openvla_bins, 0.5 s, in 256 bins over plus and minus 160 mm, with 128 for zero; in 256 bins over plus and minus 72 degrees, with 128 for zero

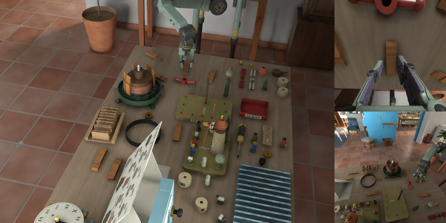R 113 -274 2128, 4 56 83, -98 -14 14, 36. Base. Camera 1251, 2 -75 -66

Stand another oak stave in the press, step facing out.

126 139 138 128 128 128 37 128 128 128
